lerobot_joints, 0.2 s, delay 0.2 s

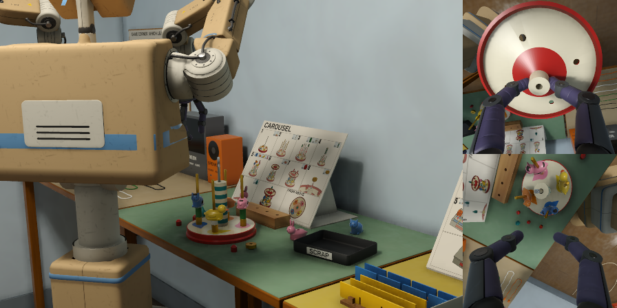R joints 132 4 -120 103 -60 26 22, 394 -113 1077, 15 -5 -99, -95 26 -16, 44, tips 0 -33 146, 0 28 147. L joints 141 35 -129 103 -75 36 10, 383 318 1126, 0 0 -100, 76 66 0, 22, tips 0 18 146, 0 -20 146. Torso joints 550. Base. Camera -1337 -720 1356, 94 27 -18, 27 -96 -3
{"right_j1.pos": 131.8, "right_j2.pos": 4.0, "right_j3.pos": -119.6, "right_j4.pos": 102.6, "right_j5.pos": -60.2, "right_j6.pos": 26.2, "right_j7.pos": 21.7, "right_grip.pos": 35, "right_thumb_x.pos": 0.0, "right_thumb_y.pos": -32.7, "right_thumb_z.pos": 146.0, "right_index_x.pos": 0.0, "right_index_y.pos": 28.1, "right_index_z.pos": 146.7, "left_j1.pos": 140.7, "left_j2.pos": 35.2, "left_j3.pos": -129.5, "left_j4.pos": 103.0, "left_j5.pos": -75.0, "left_j6.pos": 36.3, "left_j7.pos": 9.6, "left_grip.pos": 17, "left_thumb_x.pos": 0.0, "left_thumb_y.pos": 18.5, "left_thumb_z.pos": 145.6, "left_index_x.pos": 0.0, "left_index_y.pos": -19.8, "left_index_z.pos": 146.0, "t1.pos": 550.1, "forward.pos": 0.0, "left.pos": 0.0, "turn_left.pos": 0.0}

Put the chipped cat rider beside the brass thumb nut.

{"right_j1.pos": 130.6, "right_j2.pos": 1.8, "right_j3.pos": -122.6, "right_j4.pos": 106.2, "right_j5.pos": -56.4, "right_j6.pos": 19.9, "right_j7.pos": 2.4, "right_grip.pos": 12, "right_thumb_x.pos": 0.0, "right_thumb_y.pos": -15.0, "right_thumb_z.pos": 141.8, "right_index_x.pos": 0.0, "right_index_y.pos": 7.3, "right_index_z.pos": 140.6, "left_j1.pos": 140.7, "left_j2.pos": 35.1, "left_j3.pos": -129.5, "left_j4.pos": 103.0, "left_j5.pos": -75.0, "left_j6.pos": 36.4, "left_j7.pos": 9.5, "left_grip.pos": 5, "left_thumb_x.pos": 0.0, "left_thumb_y.pos": -3.0, "left_thumb_z.pos": 135.9, "left_index_x.pos": 0.0, "left_index_y.pos": 11.0, "left_index_z.pos": 131.2, "t1.pos": 550.2, "forward.pos": 0.0, "left.pos": 0.0, "turn_left.pos": 0.0}
